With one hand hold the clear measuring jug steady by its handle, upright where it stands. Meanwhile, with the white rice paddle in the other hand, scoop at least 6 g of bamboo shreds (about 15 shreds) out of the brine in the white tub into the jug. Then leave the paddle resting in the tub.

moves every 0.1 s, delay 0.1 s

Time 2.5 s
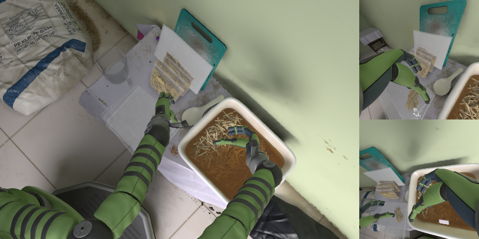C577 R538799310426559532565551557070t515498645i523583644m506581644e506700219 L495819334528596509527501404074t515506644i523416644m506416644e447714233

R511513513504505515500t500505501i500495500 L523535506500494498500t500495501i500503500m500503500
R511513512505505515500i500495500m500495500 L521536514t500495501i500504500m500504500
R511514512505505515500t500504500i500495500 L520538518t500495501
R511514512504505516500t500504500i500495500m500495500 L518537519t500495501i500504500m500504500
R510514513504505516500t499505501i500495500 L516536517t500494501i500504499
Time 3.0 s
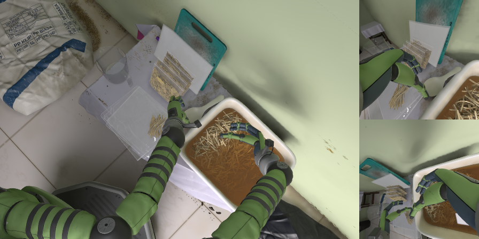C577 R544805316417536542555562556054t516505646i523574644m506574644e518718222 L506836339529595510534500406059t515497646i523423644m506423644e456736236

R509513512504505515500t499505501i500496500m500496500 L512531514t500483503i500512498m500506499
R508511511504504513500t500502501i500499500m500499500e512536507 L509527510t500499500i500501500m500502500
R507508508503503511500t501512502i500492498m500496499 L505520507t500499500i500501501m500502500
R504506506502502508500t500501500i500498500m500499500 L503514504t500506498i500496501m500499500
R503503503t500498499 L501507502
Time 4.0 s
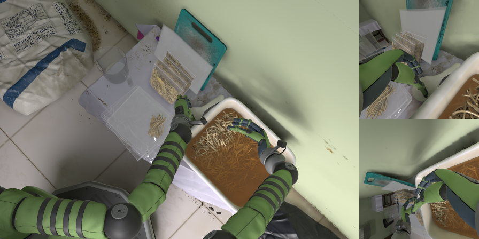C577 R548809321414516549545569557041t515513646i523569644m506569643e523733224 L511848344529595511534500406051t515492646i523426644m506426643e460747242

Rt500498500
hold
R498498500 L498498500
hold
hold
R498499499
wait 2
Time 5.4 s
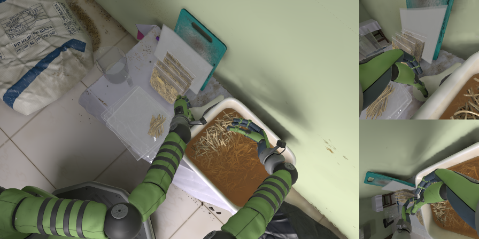C577 R548809321414516549545569557042t515512646i523569644m506569643e523733224 L510850344529595511534500406051t515492646i523426644m506426643e460747242

L498505499
L498506499
L498506500
L499506500
L499505501
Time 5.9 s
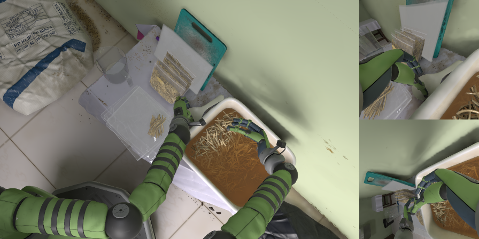C577 R548809321414516549545569557042t515512646i523569644m506569643e523733224 L510852343529595510534500406051t515492646i523426644m506426643e460749242

L499506500
L499506500
L499506500
L500505500
L499505500
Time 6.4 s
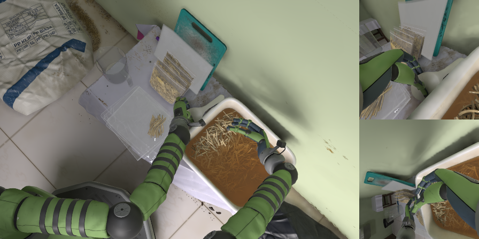C577 R548809321414516549545569557042t515512646i523569644m506569643e523733224 L510855343529595511534500406051t515492646i523426644m506426643e460751243

L499499500
Lt499501500
Lm501499501
Lt499501500
hold
hold
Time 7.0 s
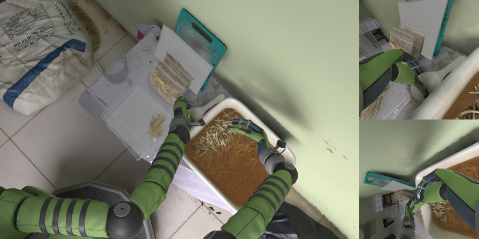C577 R548809321414516549545569557042t515512646i523569644m506569643e523733224 L510855343529595510534500406052t515493646i523426644m507425644e460751243

hold
hold
Lt499499500m499501500
Lt500497500i500502499m499502499
L500499499t500492501i500505499m500503499
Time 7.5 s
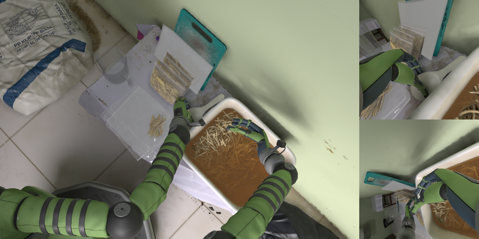C577 R548809321414516549545569557042t515512646i523569644m506569643e523733224 L510855343529595510534500406052t515493646i523426644m506426644e460751243

Lt500487502i500509499m500505499
L500500499t500485502i499509499m500506499
L500500499500499500500t500485501i499509498m500506499
Lt500484500i499510497m500506499
L500501499t500484500i500510497m500505499
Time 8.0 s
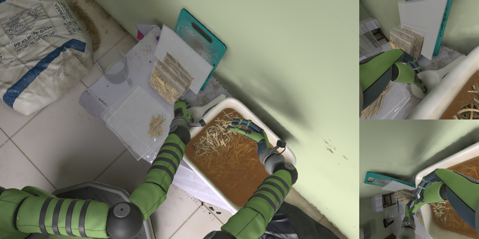C577 R548809321414516549545569557042t515512646i523569644m506569643e523733224 L510855343529595510534500406032t515481647i522435642m506434642e460751242

L499501499t500485500i500510498m500505500
L499502499t500485500i499510498m500505500
L499502499t500485500i499511498m500504500
L499502499t500485500i499511498m500504500
L499502499t500484499i499512497
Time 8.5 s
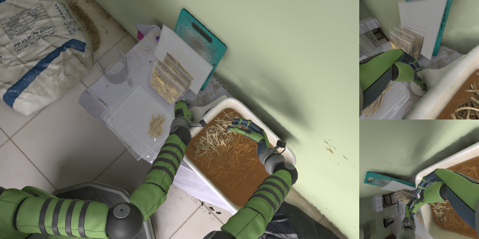C577 R548809321414516549545569557042t515512646i523569644m506569643e523733224 L511854342529595510535499406020t516476647i523439643m506441642e460750242

L499502499t500484499m500503499
L499501499t500484499i498512496m500503499
L499500499t500483499i498513496m500504499
L499499499
L499498499t500483499i499512496m500504500
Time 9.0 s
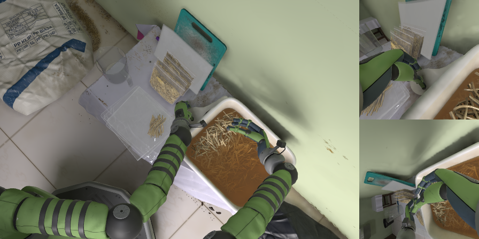C577 R548809321414516549545569557042t515512646i523569644m506569643e523733224 L511854342529595510535499406013t516472647i522443643m506446641e460750241

L499497499t500483499i499512496
L499497499
L498497499t501482499i498512497m500504499
L498497499
L499497499t501483499i498511497m500505499
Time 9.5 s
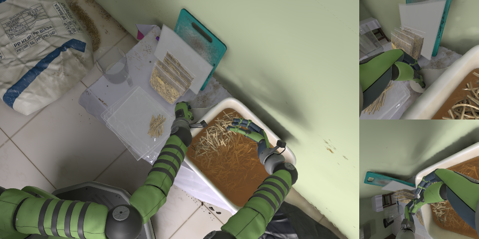C577 R548809321414516549545569557042t515512646i523569644m506569643e523733224 L511852341529595510535499406006t515468646i523447643m506448642e460749241

hold
L499499500t502483498i499510496m500505498
hold
hold
hold
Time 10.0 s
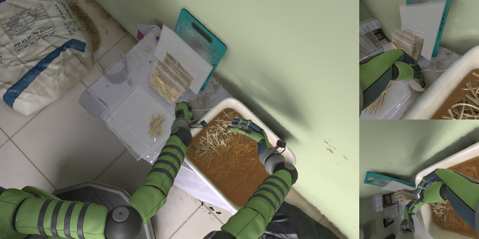C577 R548809321414516549545569557042t515512646i523569644m506569643e523733224 L511852341529595510535500406003t515467646i523449643m506450642e460749240

hold
L498497500500499500500
L496493499
L494486499500497500500
L492479499500496500500t502490500i498506498m499503499
L489471499500495500500
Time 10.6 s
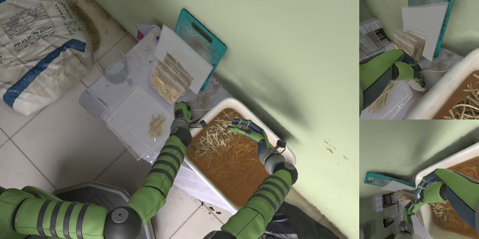C577 R548809321414516549545569557042t515512646i523569644m506569643e523733224 L509848341528595511537500407003t515467646i523449643m506449642e459747239

L487465498500495500500
L486459498500496500500t502489499i499508497m500504498
L486455498500497500500
L486452498
L485450498500500500500
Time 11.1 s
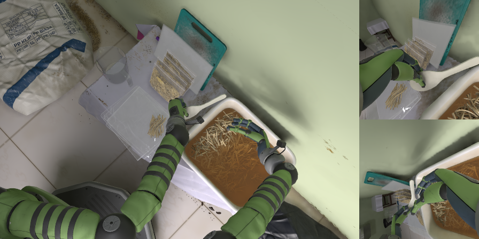C577 R548809321414516549545569557042t515512646i523569644m506569643e523733224 L505833340528595513542500409003t516467647i523449643m506450642e457738235

L486453498498504500500
L486459500496509500500
L488469502493515500500
L489478502490521500500
L490485503488526499500
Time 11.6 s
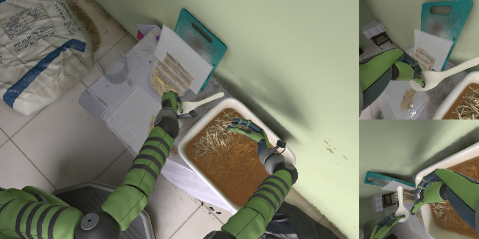C577 R548809321414516549545569557042t515512646i523569644m506569643e523733224 L499815340529596502528493404003t516467647i523449643m506450642e448712241

L491489503487529499500
L492491504487530498500t502486499i498508497m500505498
L493491503487530499500t502484498i498509496
L494490503488528498500t503482498i498510496m500506497
L495491503489525499500
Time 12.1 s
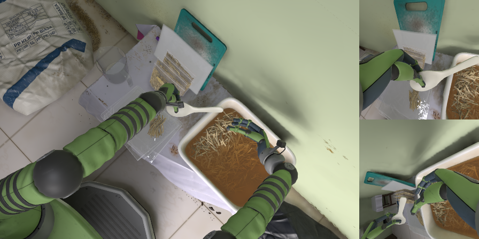C577 R548809321414516549545569557042t515512646i523569644m506569643e523733224 L496812339524594475490477403002t516467646i523449643m506450642e432693270

L496493502491519499500
L497495502494513499500t502483498
Lt502489499i498507497m499504498
hold
L499500499499500500500
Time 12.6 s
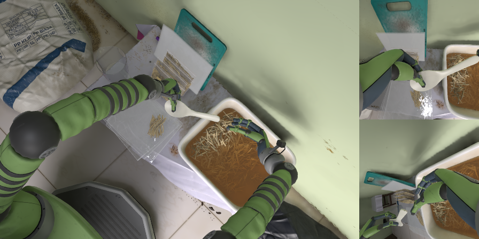C577 R548809321414516549545569557042t515512646i523569644m506569643e523733224 L494809340518590461468468411003t516467646i523449644m506450642e420689290

L499500499499500500500
L499500499
hold
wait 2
R495497501499499498500
R491494503498499497500
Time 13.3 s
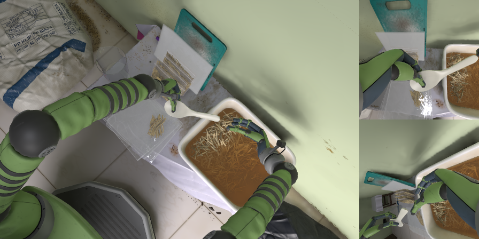C577 R548809321414516549545569557042t515512646i523569644m506569643e523733224 L494810339518590460468467411003t516467646i522449644m506450642e419689291

R483489506496498494500
R477487508494497493500t500501500i500499500m500499500
R472488509494497493500t500505501i500497500
R470491509495497494500t500502500i500498500m500499500
R471496508t500502500
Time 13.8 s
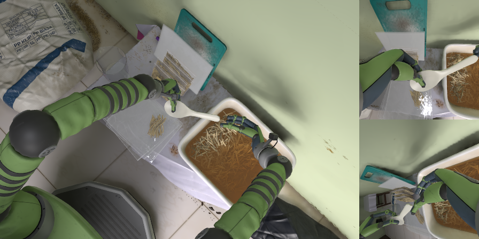C577 R541806324414525545548569554039t515514647i523568644m506569643e518725227 L494810339518590460468467411003t516467646i522449644m506450642e419689291

R473498507t500507501i500496499m500497500
R476501505t500503500i500497500m500496500
R481501504t500503499i500496500m500496500
R485501504t500502499i500497500m500496500
R489501504t500504500i500496500m500496500
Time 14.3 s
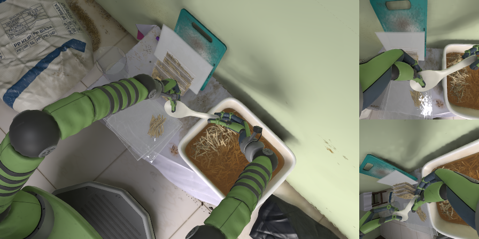C577 R530806327414529543550569553030t515519647i523563644m506565643e513719228 L494810339518590460468467411003t516467646i522449644m506450642e419689291

R492501503t500503500i500496500m500496500
R494501502i501500500m501500500
Rt500507500i500498499m500499500
Rt500501500i500499500m500498500
Rt500504500i499497500m500498500 Lt501489500i499508497m500504498
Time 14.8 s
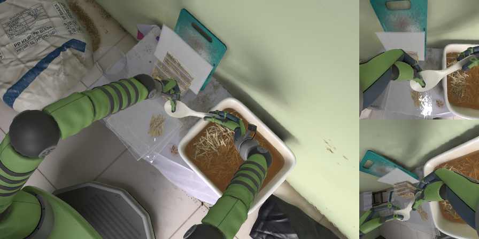C577 R527807328414529543550569553020t515525647i523559643m506561643e512718229 L494810339518590460468467411003t516467646i522449644m506450642e419689291

Rt500509500i499494499m500497499
Rt499500500i500497501m500496501
Rt500503500i500498500m500498500
Rt500495500i501501501m500499501
Rt500498500
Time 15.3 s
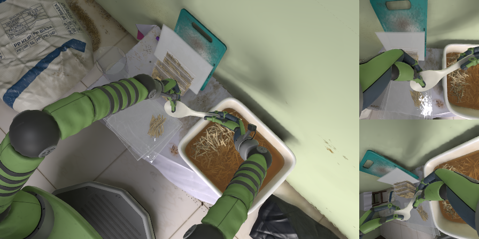C577 R527807328414529543550569553011t515530647i523554644m506556644e512718229 L494810339518590460468467411002t516467647i523449644m506451642e419689291

Rt500505500i500496499m500498499
Rt500501500i500498500m500497500
Rt500503500i499497499m500498499
Rt501509499i499494497m500496498
Rt501516499i498490496m500495498
Rt501516498m500495498
Rt501516498i498489496m500494498
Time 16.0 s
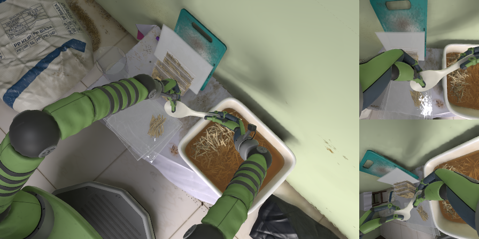C577 R527807328414529543550569553004t515534647i523552643m506553643e512718229 L494810339518590460468467411002t516467647i523449644m506451642e419689291

Rm500493497
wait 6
Lt500488499
hold
hold
hold
hold
hold
R500499499
hold
hold
hold
hold
R500498499
hold
L499498499t500494499i499504498m500502499
R500499499 Lt499500500i500501500m500501500
Lt500501500i500499500m500499500
L499498499t500501501i500498500m500498500
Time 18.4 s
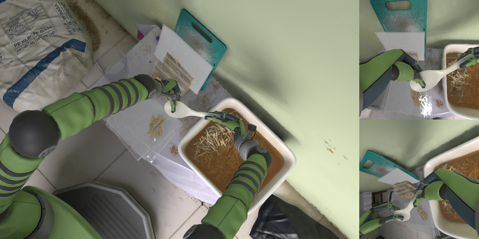C577 R527806328414529543550569553004t515534646i523552643m507553643e512718229 L494809339518590460468467411005t516469647i523448644m506451642e419689291

Lt500501501i500498500m500497500
Lt500502500i500498500m500497500
hold
hold
L499499499t500504500i500495500m500495501
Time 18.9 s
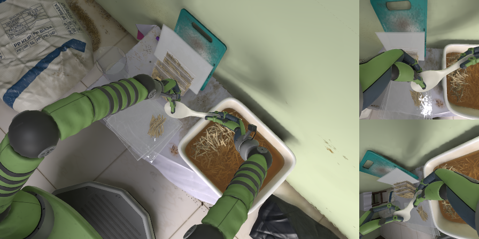C577 R527807328414529543550569553004t515533646i523551643m507553643e512718229 L494809339518590460468467411011t516472647i523445644m506447642e419689291

Lt500505500m500495501
Lt499505500m500496501
Lt499503499m500498500
L500498499t500504499i500497500m500496500
L500497500
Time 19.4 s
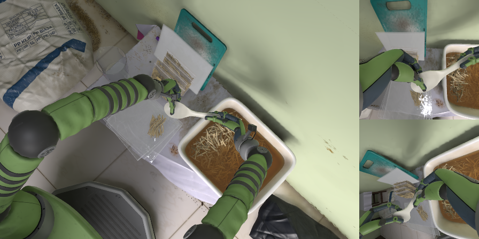C577 R527807328414529543550569553004t515533646i523551643m507553643e512718229 L494809339518590460468467411023t515478647i523440644m506440643e419689291

L500494503t500504500i500496500m500495501
L500490507
Rt503516499m499494498 L501485513t500505500i500496500m500496500
L502481518
R500499499 L501479520502502500500t500504500i500497500m500497500
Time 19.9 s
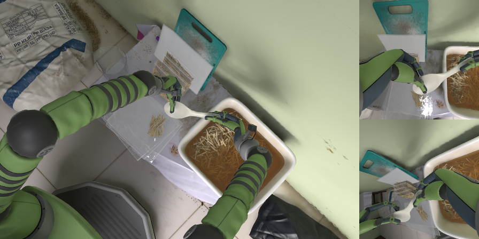C577 R527807328414529543550569553004t515534647i523551643m506553644e512718229 L495805343518590460468467411035t515484647i523434644m506434644e418689291

R500499498499501500500 L497481519506505499500
R503498494498503500500 L492486515511510499500
R507497488495506500500 L487494509517515499500
R514496479491510500500 L482501504522519499500t500499500
R520495471487514500500 L478506499527523498500
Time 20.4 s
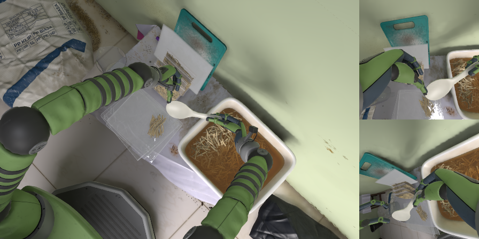C577 R529806326416530545552571548004t515534647i523551643m506552644e512717228 L492800349514595471457480412039t515487647i523432644m506432644e415686292

R525494464484518500500e484471493 L474509498529525498500i500501500m500501500
R527493461482520500500 L473511496530527498500
R529494459481521501500 L473512497530527498500t500499500
R530493459481521501500 L473513497530527498500
R529495459481521501500 L473512497530526498500i500501500
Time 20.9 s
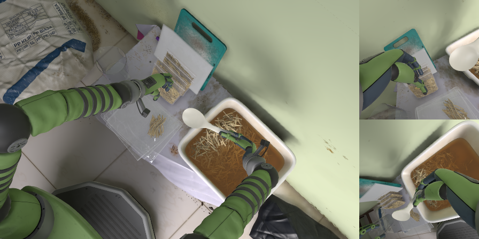C577 R540805311430542558559579514004t515534647i523551643m506552644e506705225 L481805351514599508426516434037t515485647i523433644m506433644e406681293

R528497460481521500500 L472513496530526498500
R527501462482520500500 L471513497530526498500t500499500m500501500
R526504464483519500500 L471514497530527498500
R525507465483519500500e486504516 L471514499529527498500t500498500i500502499
R525509465483519500500t501515498e487508519 L471515498529527498500t500499500i500501500
